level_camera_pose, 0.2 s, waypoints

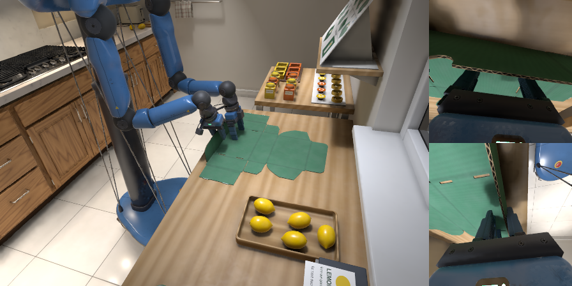R -16 671 1047, 29 93 25, -90 17 41, 29. L 72 710 1130, 20 98 -9, 40 0 91, 85. Base. Camera 728, -3 56 83, 100 6 0
R496668512529593525410517541029 L518677533520598491540500591085 B500500500

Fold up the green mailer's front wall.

R497670512527593525410516541028 L518679533519598492541500591085
